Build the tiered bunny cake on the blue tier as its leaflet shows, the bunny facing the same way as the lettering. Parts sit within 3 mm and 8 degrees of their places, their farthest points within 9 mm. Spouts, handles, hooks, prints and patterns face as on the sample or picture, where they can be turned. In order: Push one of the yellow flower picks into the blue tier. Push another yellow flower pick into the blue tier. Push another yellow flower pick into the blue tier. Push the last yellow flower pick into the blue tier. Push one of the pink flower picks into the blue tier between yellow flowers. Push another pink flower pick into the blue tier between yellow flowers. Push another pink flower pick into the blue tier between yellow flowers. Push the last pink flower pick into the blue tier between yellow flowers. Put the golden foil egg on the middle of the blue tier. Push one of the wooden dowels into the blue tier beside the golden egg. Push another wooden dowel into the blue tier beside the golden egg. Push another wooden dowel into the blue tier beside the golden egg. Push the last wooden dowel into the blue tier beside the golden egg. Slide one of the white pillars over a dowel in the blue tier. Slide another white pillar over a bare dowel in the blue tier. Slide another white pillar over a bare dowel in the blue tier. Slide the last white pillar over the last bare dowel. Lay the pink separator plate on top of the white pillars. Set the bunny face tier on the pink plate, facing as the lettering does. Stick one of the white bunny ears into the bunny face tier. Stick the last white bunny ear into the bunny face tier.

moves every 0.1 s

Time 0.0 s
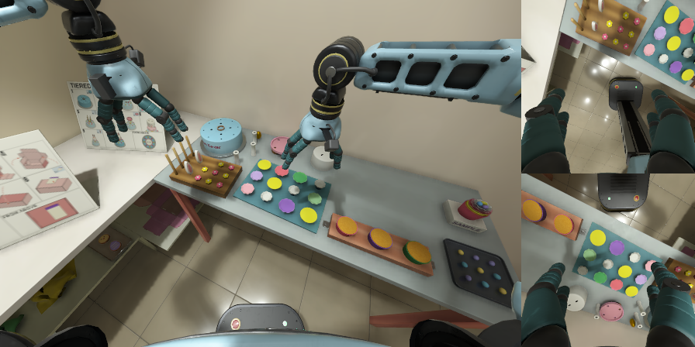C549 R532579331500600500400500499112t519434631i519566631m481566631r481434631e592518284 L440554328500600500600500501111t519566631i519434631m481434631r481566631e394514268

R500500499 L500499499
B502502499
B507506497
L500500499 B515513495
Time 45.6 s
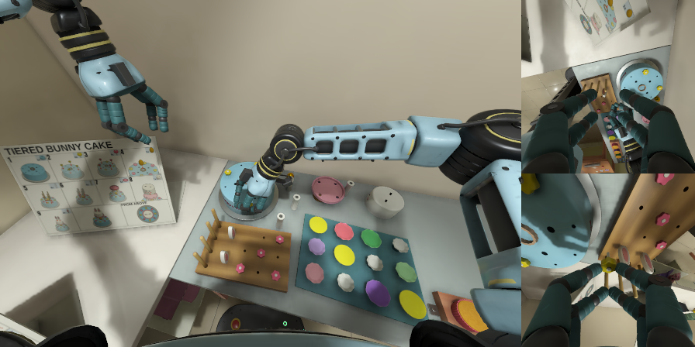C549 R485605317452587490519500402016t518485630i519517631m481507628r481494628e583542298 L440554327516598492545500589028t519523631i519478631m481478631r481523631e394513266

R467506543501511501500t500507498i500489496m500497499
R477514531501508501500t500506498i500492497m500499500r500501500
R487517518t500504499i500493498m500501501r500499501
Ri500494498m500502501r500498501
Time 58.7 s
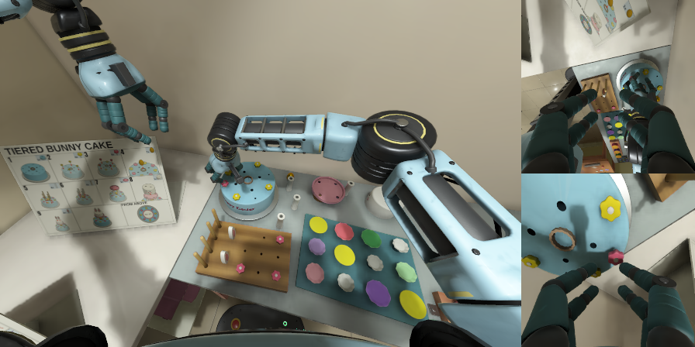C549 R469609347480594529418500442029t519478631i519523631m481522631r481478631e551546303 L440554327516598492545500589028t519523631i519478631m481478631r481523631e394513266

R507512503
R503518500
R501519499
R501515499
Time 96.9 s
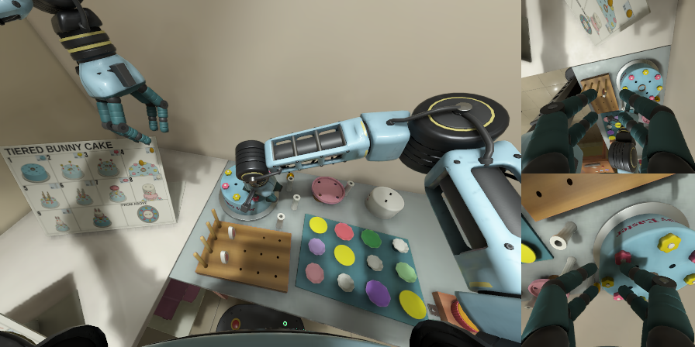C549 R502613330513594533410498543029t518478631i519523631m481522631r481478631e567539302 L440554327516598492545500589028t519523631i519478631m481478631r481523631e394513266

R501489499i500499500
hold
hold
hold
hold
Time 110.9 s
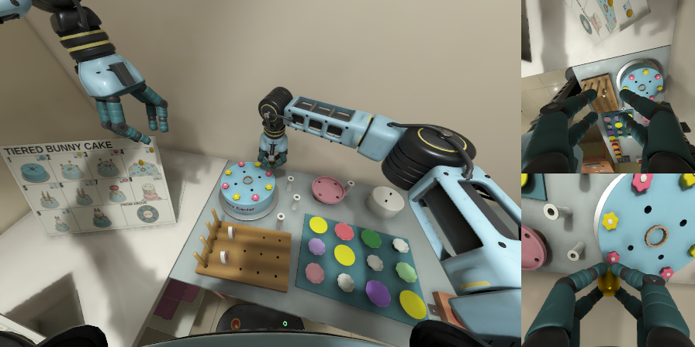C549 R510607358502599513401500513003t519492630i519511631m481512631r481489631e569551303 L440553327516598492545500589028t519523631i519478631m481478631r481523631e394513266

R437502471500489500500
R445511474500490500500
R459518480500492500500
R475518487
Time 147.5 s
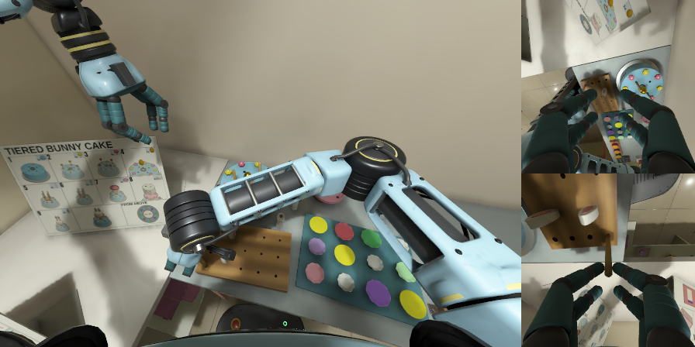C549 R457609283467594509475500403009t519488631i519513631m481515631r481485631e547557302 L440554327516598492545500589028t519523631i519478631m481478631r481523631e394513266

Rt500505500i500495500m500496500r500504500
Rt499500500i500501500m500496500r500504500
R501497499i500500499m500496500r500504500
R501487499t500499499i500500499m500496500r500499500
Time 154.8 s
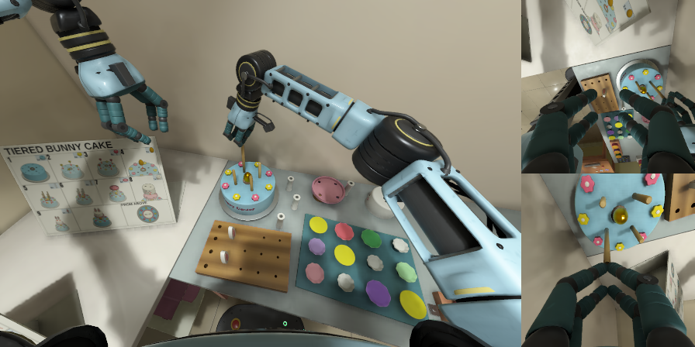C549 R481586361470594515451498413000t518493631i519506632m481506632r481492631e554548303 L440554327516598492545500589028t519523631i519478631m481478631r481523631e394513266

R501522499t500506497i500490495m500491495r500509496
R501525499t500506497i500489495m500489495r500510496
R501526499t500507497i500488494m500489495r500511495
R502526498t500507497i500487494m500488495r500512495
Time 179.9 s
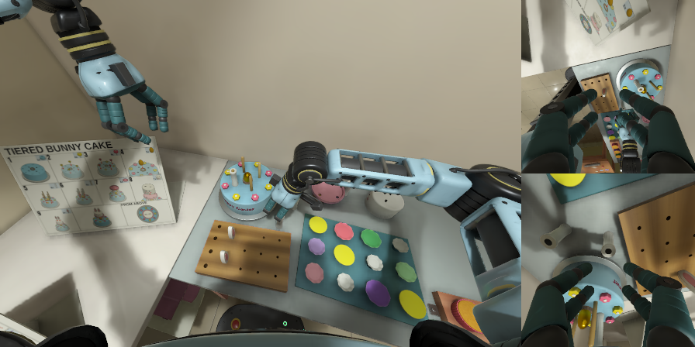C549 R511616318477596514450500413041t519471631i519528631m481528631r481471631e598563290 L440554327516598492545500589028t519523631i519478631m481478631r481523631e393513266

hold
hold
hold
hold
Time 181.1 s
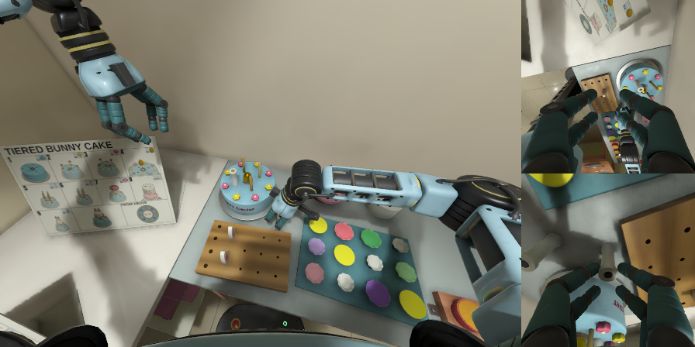C549 R512627317478597513451500413021t519483631i519520631m481518631r481482631e598568289 L440554327516598492545500589028t519523631i519478631m481478631r481523631e394513266

Rt500505500i500496500m500495500r500505500
Rt500505500i500496500m500495500r500505500
Rt500499500i500501500m500495500r500505500
R500498499t500499500m500495500r500505500
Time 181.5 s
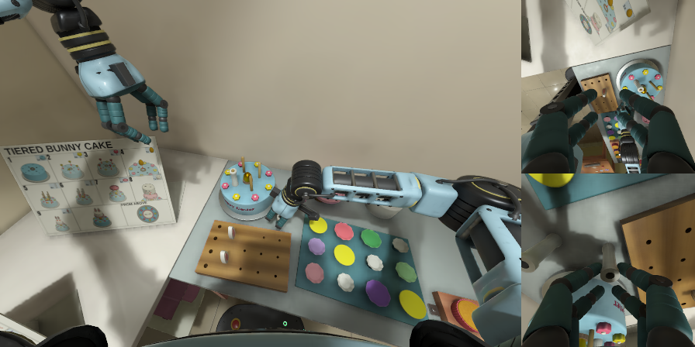C549 R512627318478597513451500413018t519485631i519519631m481512631r481488631e598568289 L440554327516598492545500589028t519523631i519478631m481478631r481523631e394513266

R500489499m500495500r500505500
R499478500m500495500r500505500
R495463504m500495500r500505500
R489453509t500501500m500497500r500503500e489480512
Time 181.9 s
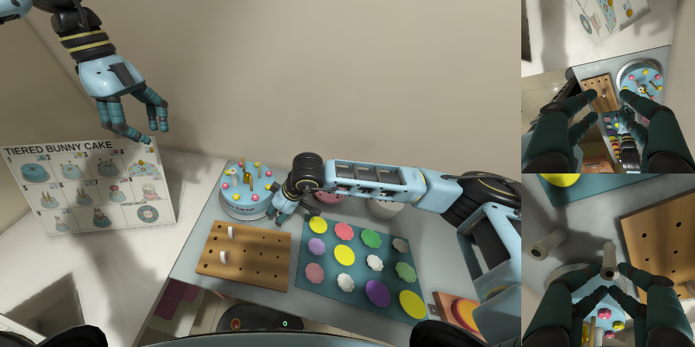C549 R511620318478597513451500413019t519485631i519520631m481507631r481493631e597566289 L440554327516598492545500589028t519523631i519478631m481478631r481523631e394513266

R482446515t500505499i500494499m500495498r500504498e481476517
R478444520t500508497i500489497m500490495r500509495
R474445523t500508497i500488496m500489494r500511495
R471446526i500488496r500510495
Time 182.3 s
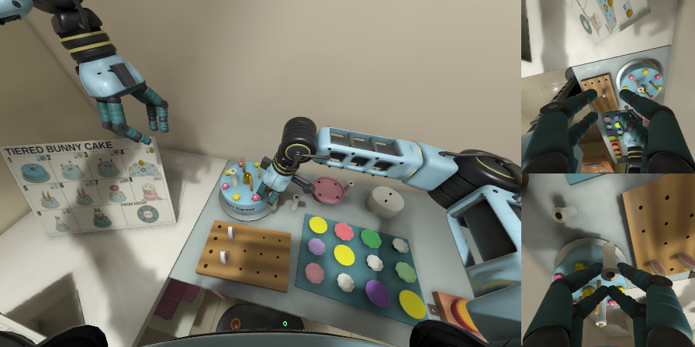C549 R504603325478597513451500413015t519487631i519518631m481506630r481494630e591559295 L440554327516598492545500589028t519523631i519478631m481478631r481523631e394513266

R469449528t500507498i500487496m500489495r500511495
R467452529t500508497m500489494
R468458529i500487495r500512494
R470465527
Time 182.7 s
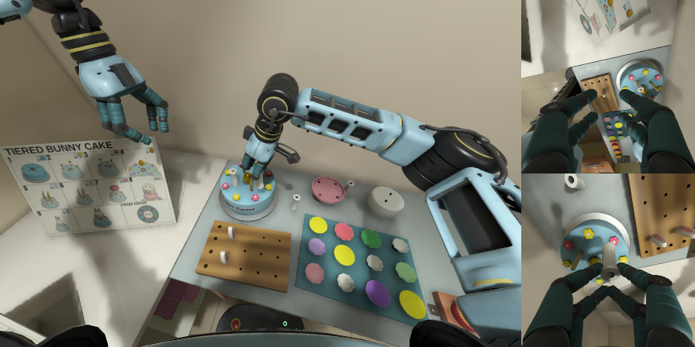C549 R494588334478597512451500413014t519487631i519518631m481505630r481494630e578551301 L440554327516598492545500589028t519523631i519478631m481478631r481523631e394513266

R476479521
R483491515
R491499508
hold
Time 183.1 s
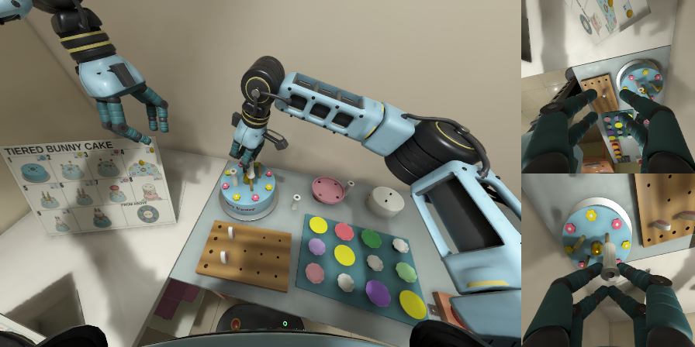C549 R488585339478597512451500413014t519487631i519518631m481506630r481494630e569548302 L440554327516598492545500589028t519523631i519478631m481478631r481523631e394513266

hold
hold
hold
R501500501501501501500
R501501502501501502500
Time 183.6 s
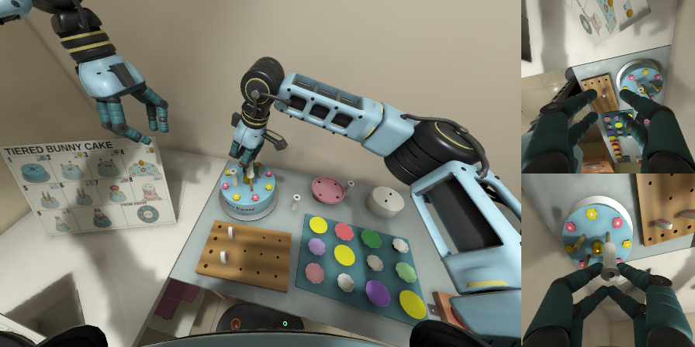C549 R488585340477596513451500413014t519487631i519518631m481506630r481494630e569548303 L440554327516598492545500589028t519523631i519478631m481478631r481523631e394513266

hold
R502501500500500501500
R501504499
R501509499
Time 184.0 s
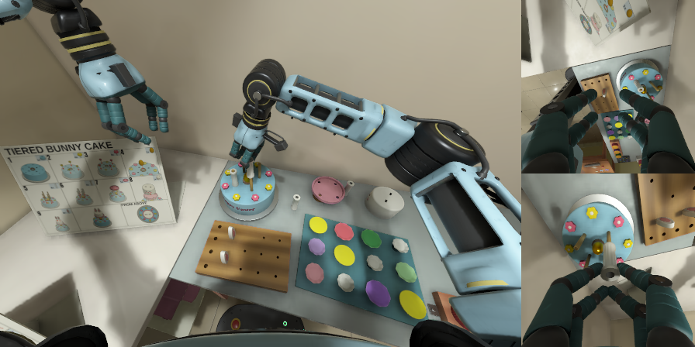C549 R488586340476596513450500413014t519487631i519518631m481506630r481494630e570549302 L440554327516598492545500589028t519523631i519478631m481478631r481523631e394513266

R501514499
R501517499
R501524499
R501531499
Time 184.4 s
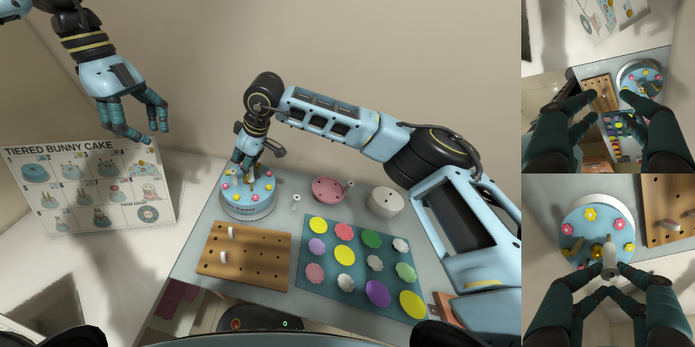C549 R488592341476596513451500413014t519487631i519518631m481506630r481494630e570551302 L440554327516598492545500589028t519523631i519478631m481478631r481523631e394513266

R501537499
R502538499
R502530499
R501522499
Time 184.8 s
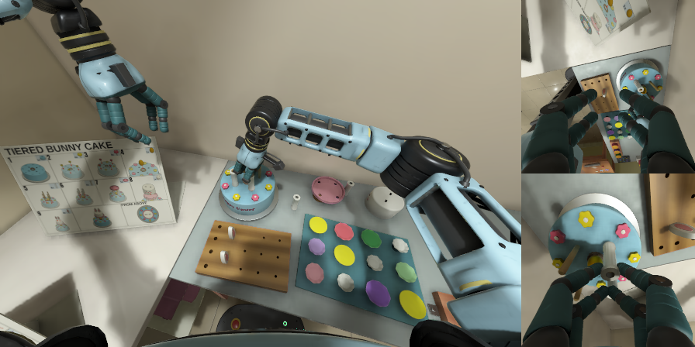C549 R488603341476596513451500413014t519487631i519518631m481506630r481494630e571557302 L440554327516598492545500589028t519523631i519478631m481478631r481523631e394513266

R501512499
hold
hold
hold
Rt500504499i500493498m500494498r500506498
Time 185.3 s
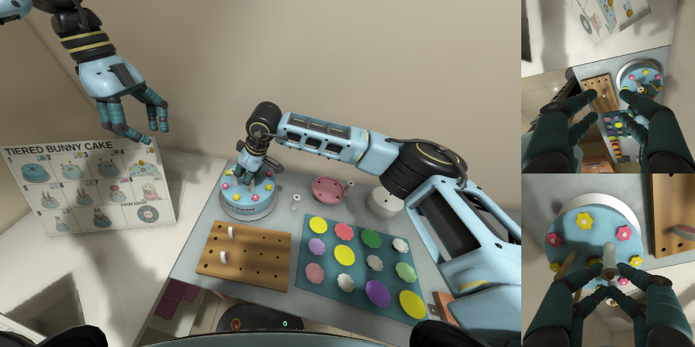C549 R488605341476596513451500413014t519487631i519518631m481506630r481494630e571558302 L440554327516598492545500589028t519523631i519478631m481478631r481523631e394513266

R501500499500501500500t500501500i500501500m500501500r500501500
Rt500498500i500502500m500502500r500498500
R501498499t500496500i500504500m500504500r500496500
R501490499t500489500i500510500m500514500r500485500
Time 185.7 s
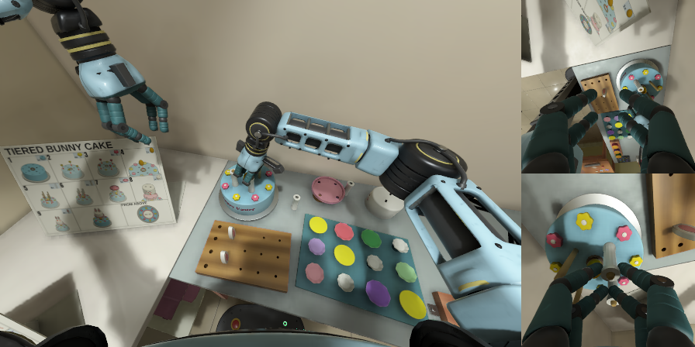C549 R488606341476596513450500413018t519486631i519520631m481508631r481493631e571558302 L440554327516598492545500589028t519523631i519478631m481478631r481523631e394513266

R502481499500499500500t500484500i500515500m500520500r500480500
R507476498500498500500t500489500i500509500r500483500
R515477496500496500500i500501500
R529486494500494500500
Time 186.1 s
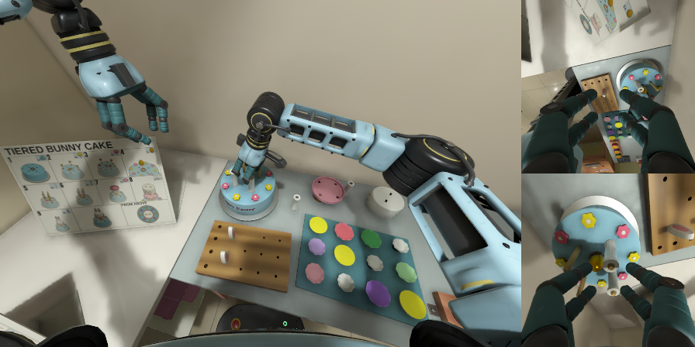C549 R490599340476596513451500413044t519471631i519531631m481526631r481474631e573556302 L440554327516598492545500589028t519523631i519478631m481478631r481523631e394513266

R543495492500492500500m500502500r500498500
R555507491500490499500
R560515490500489499500
R561524490500488499500
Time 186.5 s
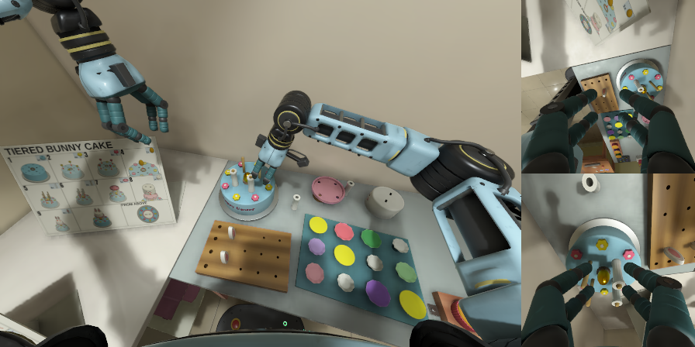C549 R505600338475596511460500408041t519471631i519529631m481528631r481472631e586557297 L440554327516598492545500589028t519523631i519478631m481478631r481523631e394513266

R558530490499488499500
R553536491499489499500
R545540492499491499500
R532538494500494499500
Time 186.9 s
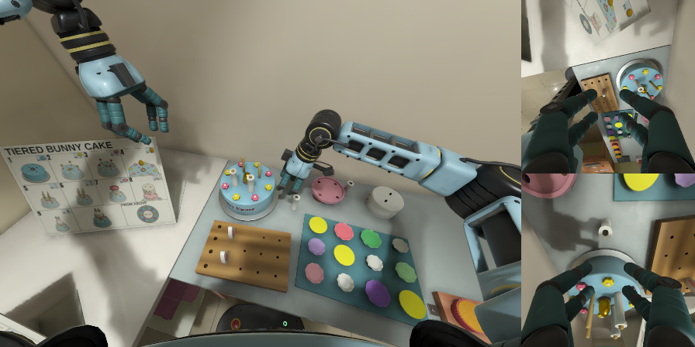C549 R522610335475596508472500404041t519471631i519529631m481528631r481472631e599561289 L440554327516598492545500589028t519523631i519478631m481478631r481523631e393513266

R520532495
R509521497
hold
hold
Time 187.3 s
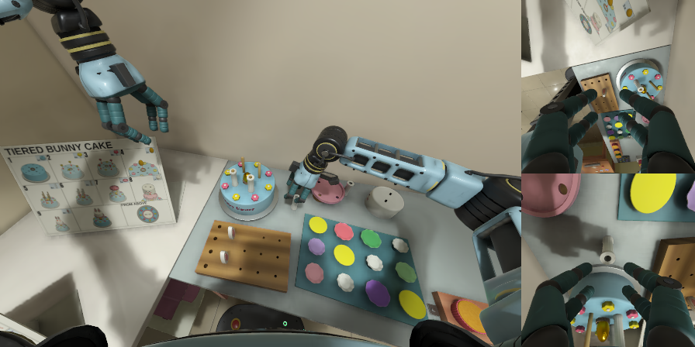C549 R527619335475597507474500403041t519471631i519529631m481528631r481472631e603564286 L440554327516598492545500589028t519523631i519478631m481478631r481523631e393513266

hold
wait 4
R499499499
hold
hold
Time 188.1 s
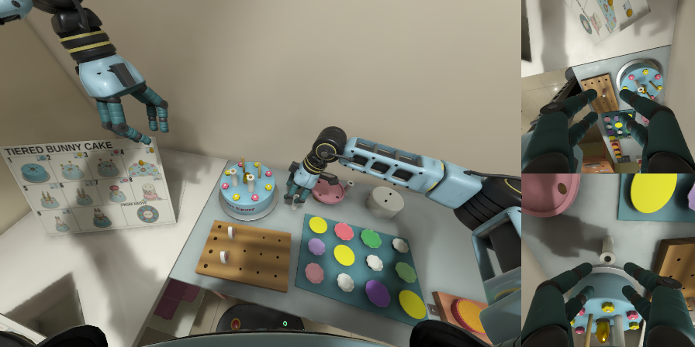C549 R526619335475597507474500403041t519471631i519529631m481528631r481472631e602564286 L440554327516598492545500589028t519523631i519478631m481478631r481523631e393513266

hold
R501507499t500505500i500495500m500496500r500505500
R501514499500499500500
R501520499t500505500i500495500m500496500
R501520499t500505500i500495500m500496500r500505500e499504500
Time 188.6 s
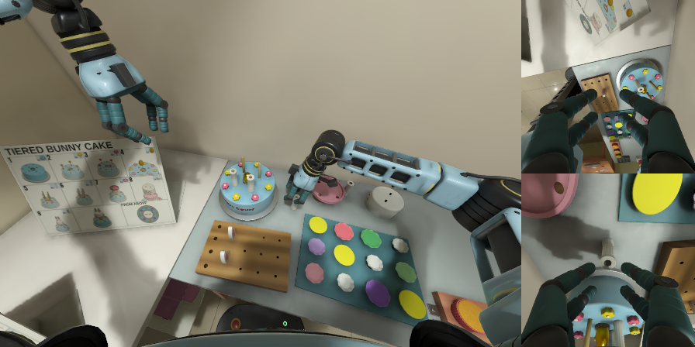C549 R527622335475597507475500403032t519476631i519524631m481525631r481476631e602566286 L440554327516598492545500589028t519523631i519478631m481478631r481523631e393513266

R501516499t500505500i500495500m500496500r500505500
R501512499t500505500i500495500m500496500
Rt500505500i500495500m500496500r500504500
Rt500505500i500495500m500496500r500504500
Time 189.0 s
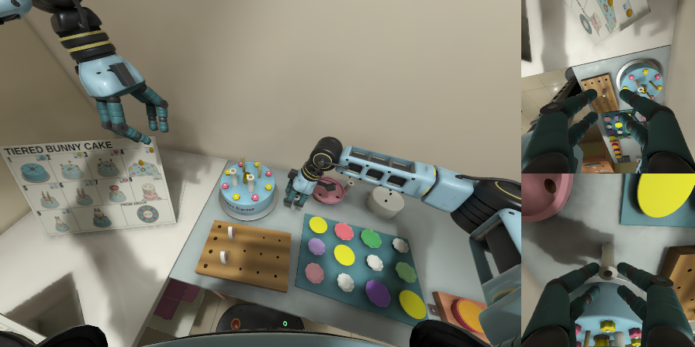C549 R527627335475597507475500403021t519482631i519519631m481520631r481481631e602566286 L440554327516598492545500589028t519523631i519478631m481478631r481523631e393513266

R500501499t500505500i500495500m500496500r500504500
Rt499500500i500499500m500496500r500504500
Rt500499500m500496501r500504501
R500498499m500496500r500504500
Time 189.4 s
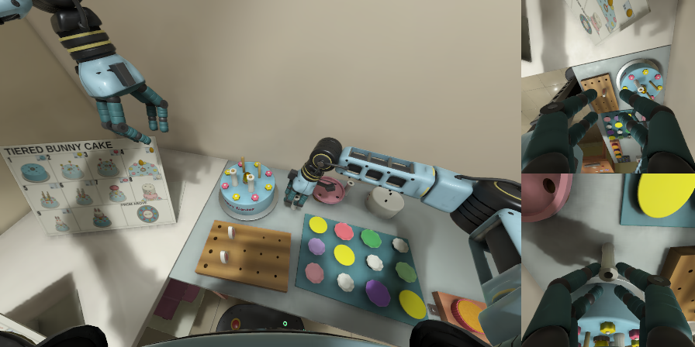C549 R527627335475597507475500403018t518483631i519517631m481516631r481485631e602566286 L440554327516598492545500589028t519523631i519478631m481478631r481523631e394513266

R498489501m500496500r500505500
R494478503m500495500r500506500
R486464507m500495500
R478454511m500495500r500505500
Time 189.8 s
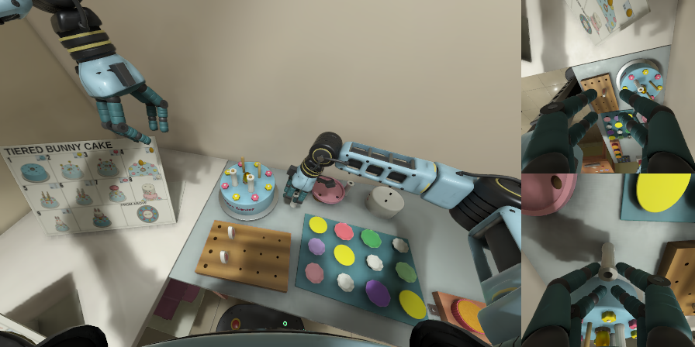C549 R525622336475597507475500403018t519483631i519517631m481511631r481491631e601565287 L440554327516598492545500589028t519523631i519478631m481478631r481523631e393513266

R471448515m500495500r500505500
R467447518m500495500
R464447520t500503499i500496499m500497499r500503499
R462447521t500506498i500491497m500493496r500508496
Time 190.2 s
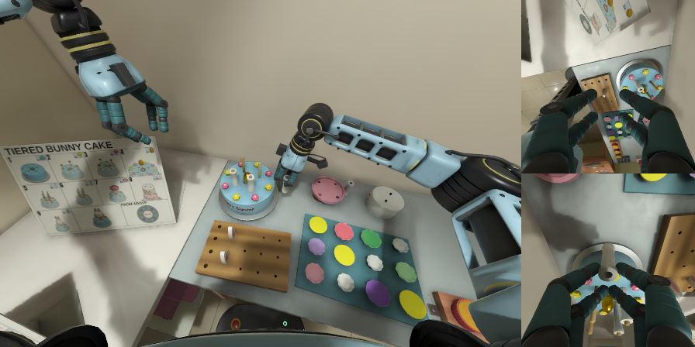C549 R515605341475597506475500403018t519483631i519517631m481507632r481494632e592559294 L440554327516598492545500589028t519523631i519478631m481478631r481523631e394513266

R461448521t500509497i500486495m500488494r500512493
R460451521i500486495m500488494r500512493
R461456521t500509497r500512494
R464464519
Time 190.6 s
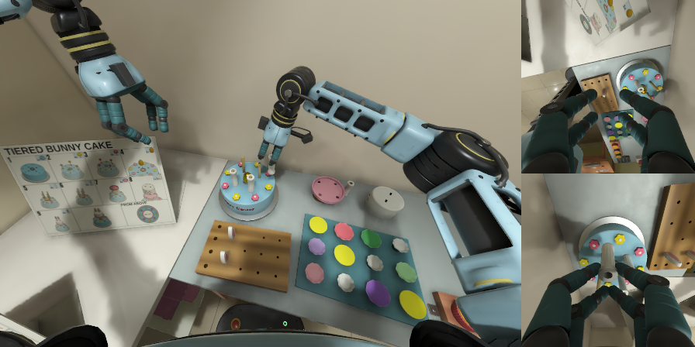C549 R503590349475597506475500403015t519485631i519515631m481507631r481495630e577551301 L440554327516598492545500589028t519523631i519478631m481478631r481523631e394513266

R471477515
R479489510
R489497506
R496500502t500507497i500488495m500490495r500510495
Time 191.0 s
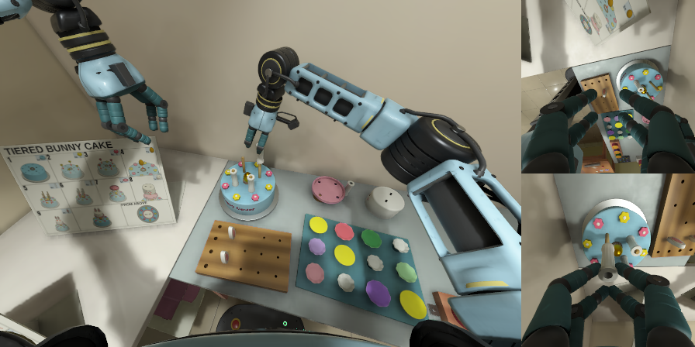C549 R495584353475597506475500403015t519485631i519515631m481507631r481495631e567548303 L440554327516598492545500589028t519523631i519478631m481478631r481523631e394513266

Rt500504498i500493497m500494497r500506497
Rt500503499i500494498m500496498r500505498
hold
Rt500504499m500495498
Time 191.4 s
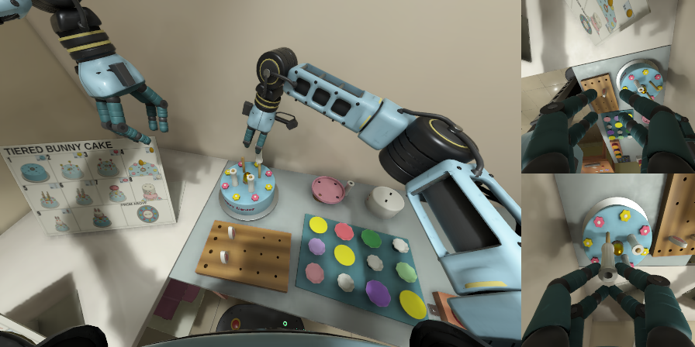C549 R494584353475597507475500403016t519484631i519516631m481507631r481495631e567548303 L440554327516598492545500589028t519523631i519478631m481478631r481523631e394513266

hold
hold
R502500499
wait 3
R501501498
R501503498
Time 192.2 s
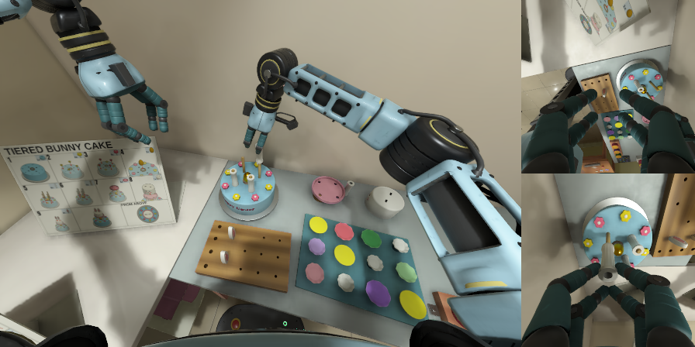C549 R495585353475597507475500403016t519484631i519516631m481507631r481495631e567548303 L440554327516598492545500589028t519523631i519478631m481478631r481523631e394513266

R501507498500500501500
R501510499
R501514499
R501517499
